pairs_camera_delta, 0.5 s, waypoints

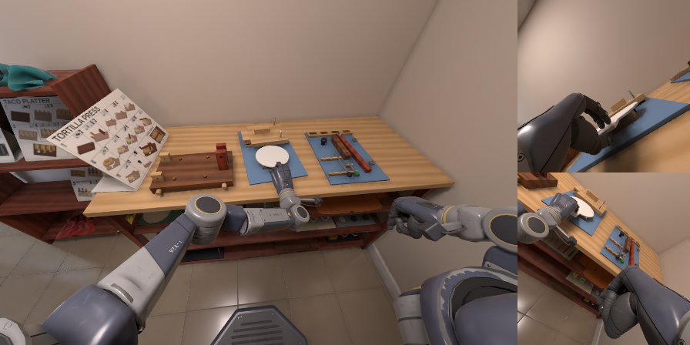R 364 148 471, 0 70 71, -9 -71 70, 0, tips 21 44 80, 17 48 124, 6 44 75, -10 40 66, -22 38 59. L 89 -2 748, -17 -19 97, 11 97 21, 14, tips 15 -32 125, 23 -61 125, 7 -60 125, -10 -40 66, -21 -39 60. Base. Camera 573, 0 -70 -72

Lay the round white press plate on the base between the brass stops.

R: position x=-1 y=+0 z=+0 thumb thumb_x=+0 thumb_y=-1 thumb_z=+0 index index_x=+0 index_y=+0 index_z=+0 middle middle_x=+0 middle_y=+0 middle_z=-1 ring ring_x=+0 ring_y=-1 ring_z=+0 little little_x=+0 little_y=+0 little_z=+0 | L: position x=+0 y=+0 z=+0 grip=-14 thumb thumb_x=+0 thumb_y=+1 thumb_z=+0 index index_x=+0 index_y=+10 index_z=+0 middle middle_x=+0 middle_y=+7 middle_z=+0 ring ring_x=+0 ring_y=+0 ring_z=-1 little little_x=+0 little_y=+0 little_z=-1 | base forward=+0 left=+0 turn_left=+0.0
